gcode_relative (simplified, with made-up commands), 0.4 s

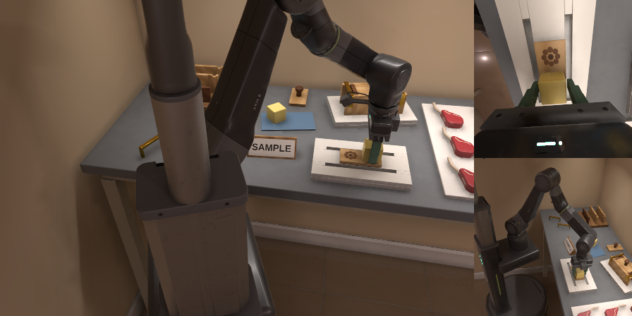R 217 -482 56, 0 0 -100, 92 -40 0, 56. Base. Camera -524 -8 704, 77 -12 -63, -18 -98 -4

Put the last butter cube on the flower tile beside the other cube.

G91 G1 X0.8 Y-0.3 Z13.2
